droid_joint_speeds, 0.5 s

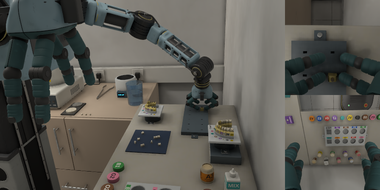R joints 20 107 -2 124 -66 96 123, 341 -359 375, 0 0 -100, 0 100 0, 112, tips 19 -66 131, 19 66 131, -19 66 131, -19 -66 131. L joints 69 40 -104 62 -114 69 35, 527 392 16, 0 37 -93, 100 1 0, 20, tips 19 19 109, 19 -18 109, -19 -19 109, -19 18 109. Torso joints 832. Base. Camera 541 -655 489, -24 90 -36, 97 23 -8

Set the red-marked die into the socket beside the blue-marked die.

[-0.01, 0.00, 0.01, 0.00, 0.00, 0.00, 0.00, 0.00, 0.000, 0.000, 0.000, 0.000, 0.000, 0.000, 0.000, 0.000, 0.000, 0.000, 0.000, 0.000, 0.00, 0.00, 0.00, -0.01, 0.00, 0.00, 0.00, 0.92, 0.000, -0.011, 0.000, 0.000, 0.011, 0.001, 0.000, 0.009, 0.000, 0.000, -0.010, -0.001, 0.000, 0.000, 0.000, 0.000]
